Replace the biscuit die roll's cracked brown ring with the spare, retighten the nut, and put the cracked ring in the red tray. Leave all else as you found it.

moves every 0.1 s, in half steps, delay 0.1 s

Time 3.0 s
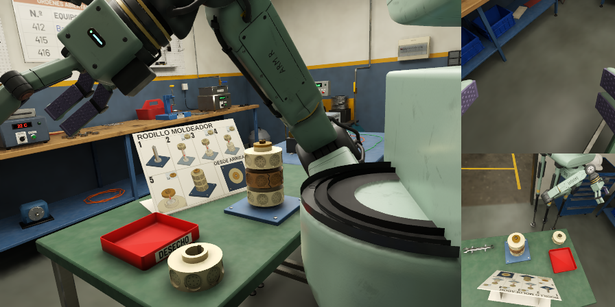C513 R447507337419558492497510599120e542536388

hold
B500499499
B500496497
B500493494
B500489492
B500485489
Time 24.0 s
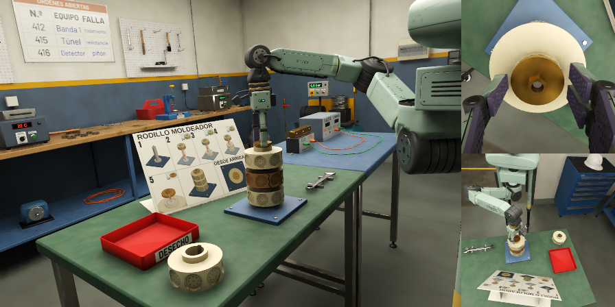C513 R524546498500600500507500600066e612505504

R500500500500612500500e500502500
R500500500500612500500e501496499
R500500500500612500500e500500500
R500500500500612500500e501496499
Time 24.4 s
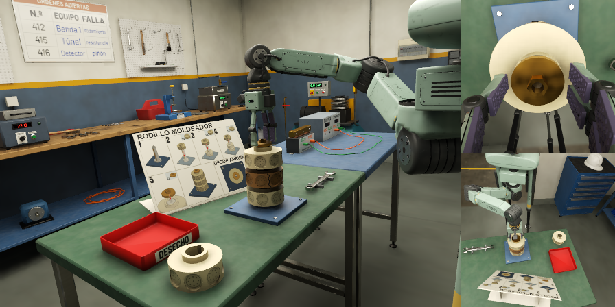C513 R524546498500600500576500565066e612505504

R500500500500608500500e500500500
R500500500500608500500e500504503
R500500500500610500500e499502501
R500500500500610500500e499502501
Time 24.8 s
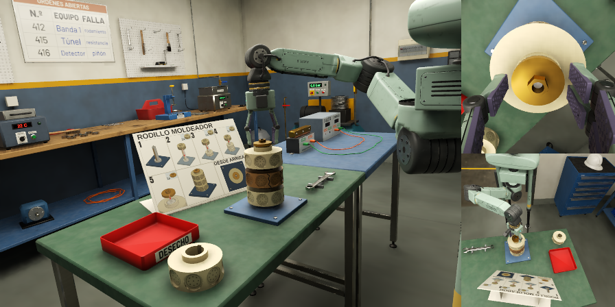C513 R524546498500600500600500493066e612504504

R500500500500612500500e500496497
R500500500500612500500
R500500500500594500484e505480490
R500500500500524500500
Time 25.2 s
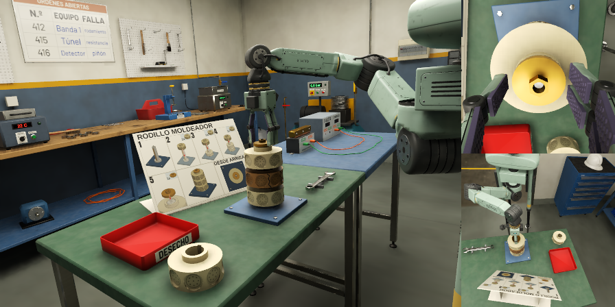C513 R524546498500600500566500425066e612503503

R500500500500440500500e491538519
R500502500500394500500
R500500500500384500500
R500500500500386500500
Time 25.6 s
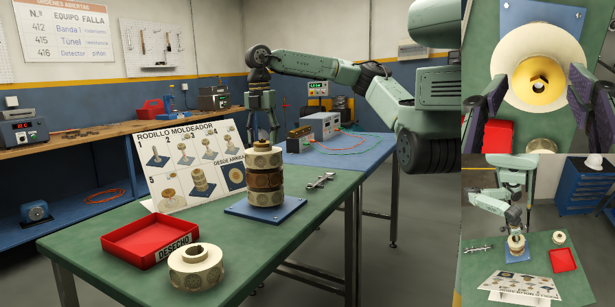C513 R524546498500600500590500457064e611508505

R500500500500388500500e490522509
R500500500501386499500e493510504
R500500500501384499500e499498499
R500500500500386500500e500500500
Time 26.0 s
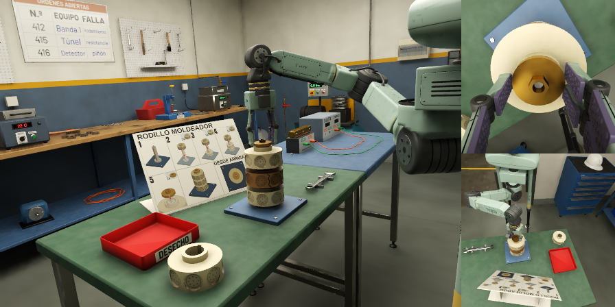C513 R524546498500600500594500535056e609513508

R500500500500386500490e497506503
R501500501500384500500e499502501
R501500501500384500500e499504501
R501500501500386500500e501496499
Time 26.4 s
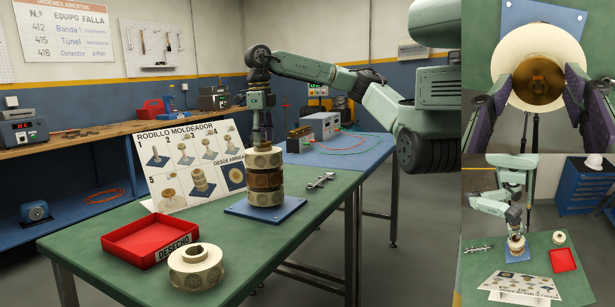C513 R524546498500600500539500592056e609513508

R501500501500386500500e500500500
R501500501500384500500e503494497
R501500501501384501500e500500500
R500500503501386501500e501496499
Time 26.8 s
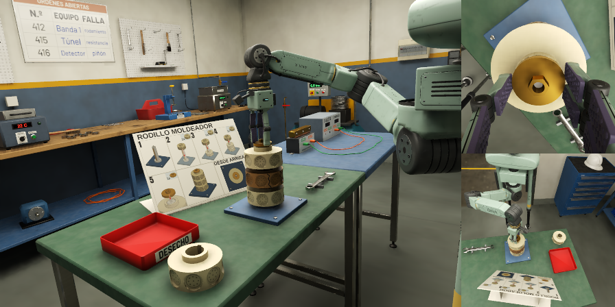C513 R524546498500600500461500592056e609513508

R500500503501384501500e500500500
R500500503501386501500e503494497
R500500503501382501500e500502500
R500500503501384501500e501496499
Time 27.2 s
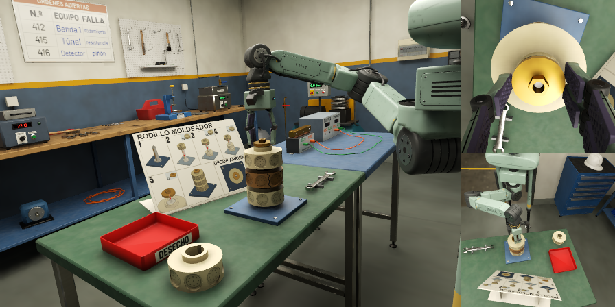C513 R524545498500600499406500534056e609513508

R500500503501386501500
R500500503501384501500e503500500
R498500504501386501500e501504501
R497500503501386501500e506492497
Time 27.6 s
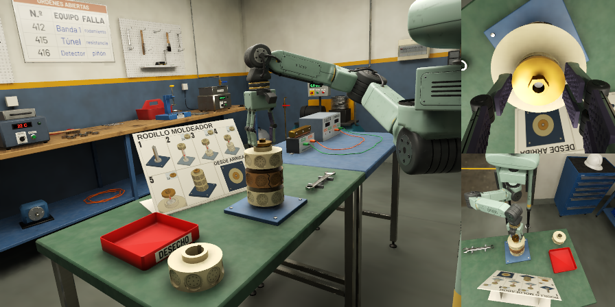C513 R524545498500600500411500455056e609513508

R497500503499384501500e501504501
R499500501499386501500
R499500501499394501500e493520507
R499500501499430501500
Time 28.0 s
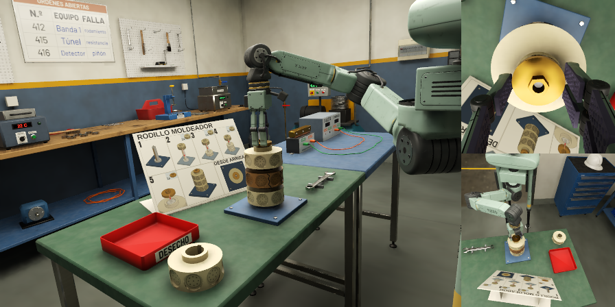C513 R524545498500600500471500404056e608514508

hold
hold
R499500501499500501500
hold
R499500501499508501510
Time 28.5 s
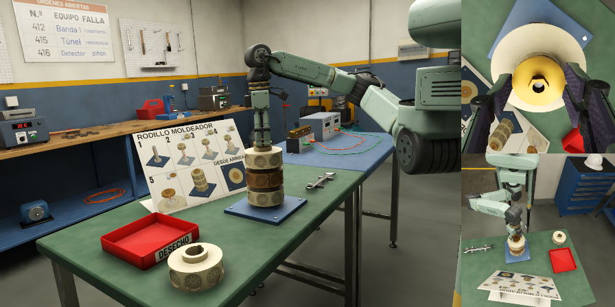C513 R524545498500600500492500400056e608516509

R497500500499546501500
R499500501500590500500e513466488
R500500500500612500500
R501500499500616500500
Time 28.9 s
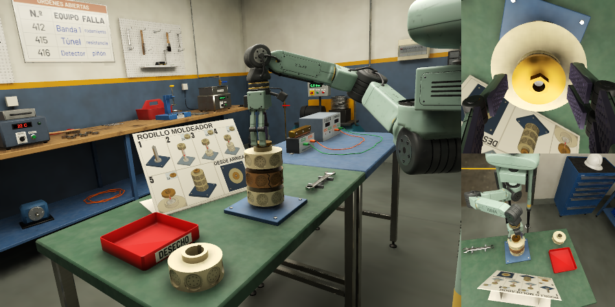C513 R524545499500600500452500412066e609513508

R500500500499616501500
R500500500499618501500e511470485
R500500500500616500500e506482492
R500500500500616500500e500500500
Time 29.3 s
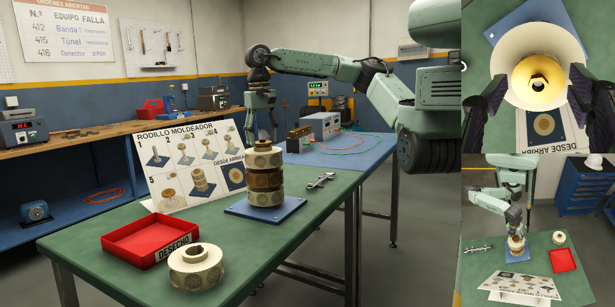C513 R524546498500600500403500476066e612505504

R500500500500616500500e501496499
R500500500500618500500e500502500
R500498500500618500500e501498499
R499500499500620500500e500506503
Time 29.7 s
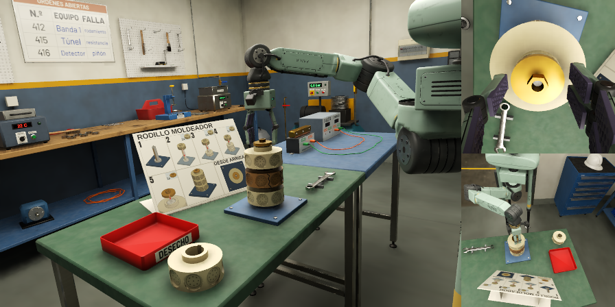C513 R524545498500600500416500555066e612504504

R500500500500620500500e500504503
R500500500500616500500e500500500
R500500500500616500500e501498499
R500500500500616500500e503496497
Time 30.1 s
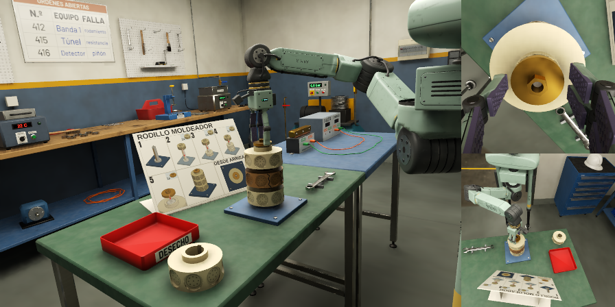C513 R524545498500600500486500599066e612504504

R500500500500616500500e500504503
R500500500500620500500e501502501
R500500500500618500500e500504503
R500500500500600500484
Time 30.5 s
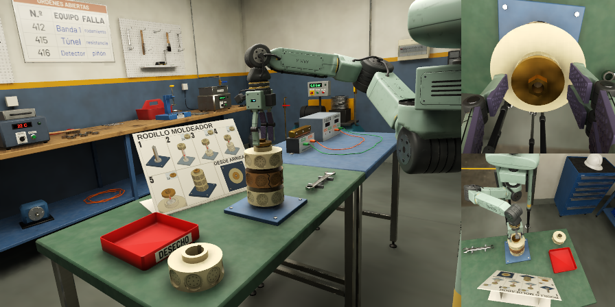C513 R524545498500600500564500577066e612504504

R500500500500522500500
R500500500500440500500
R500500500500392500500
R500500500500384500500
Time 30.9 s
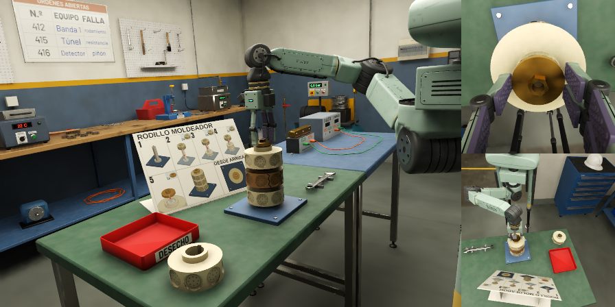C513 R524545498500600500564500577057e611506505

R500502500500382500500
R500502500500380500500e494522508
R501502501500382500490e497508503
R501502501500380500500e503496497
